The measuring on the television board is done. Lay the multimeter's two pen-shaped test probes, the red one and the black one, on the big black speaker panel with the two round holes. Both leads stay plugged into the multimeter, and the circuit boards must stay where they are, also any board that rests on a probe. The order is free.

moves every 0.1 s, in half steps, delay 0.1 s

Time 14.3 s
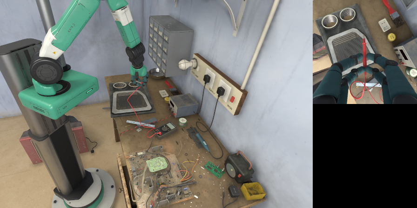C537 R485646497505593537600498492006t518489647i518511647m482507645r482493645e454521461

R481590526515472504500
R485588518519478503500
R491578511517486501500
R493566505513492500500
R499552502510498501500
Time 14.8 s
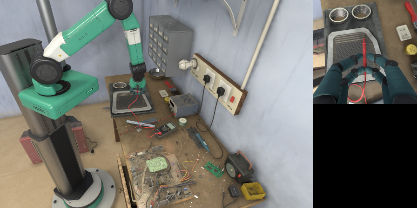C537 R481668503494587549599500512006t518489647i518511647m482507645r482493645e469540466

R498544499507500501500
R501540498506500499500
R500538500
R500530500
R500522500
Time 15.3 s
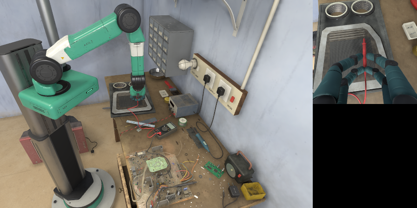C537 R480677503494585553599500512006t518489647i518511647m482507645r482493645e475550466

R500518500
R500516500
R500510500
hold
hold
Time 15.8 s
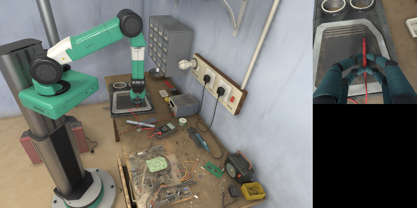C537 R480681503494585553599500512006t518489647i518511647m482507645r482493645e476553467

hold
hold
Rm500489495r500511495
Rm500496498r500504498
Rt500499500i500501500m500501500r500499500
Rt500496500i500504500m500503500r500497500
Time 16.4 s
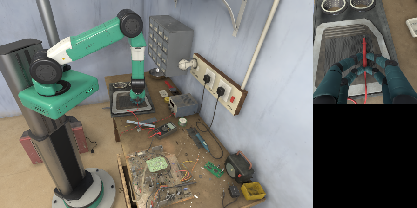C537 R480681503494585553599500512006t518489647i518511647m482507645r482493645e476553467

Rt500495500i500505500m500505500r500495500
Rt500497500
Rm500505501r500495501
Rm500504501
Rr500497501
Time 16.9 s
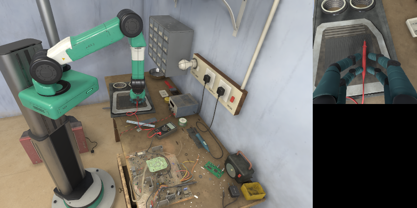C537 R480681503494585553599500512015t518484647i518516647m482513646r482486646e476553467

Rm500502501r500498501
hold
R500490500
R500480500497500500500m500501500
R501472498
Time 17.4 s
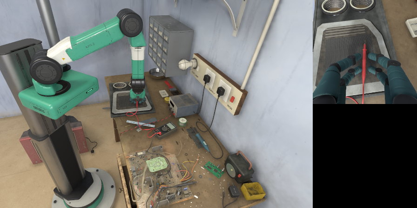C537 R480679503494585552599500512016t518484647i518516647m482515647r482485647e475551467

R501468496494502501500
R502456491490504499500
R505446488487506500500
R517442483486508501500
R531446479486510501500
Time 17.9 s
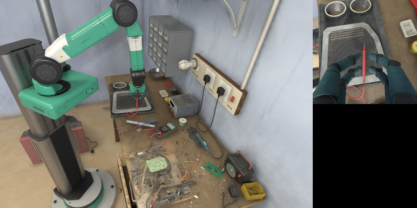C537 R482668500496589545600501508016t518484647i518516647m482516647r482485647e468539465

R549452473486514501500
R558454471486518501500
R564458467486522504500
R565460466486522504500
R567464460486524501500
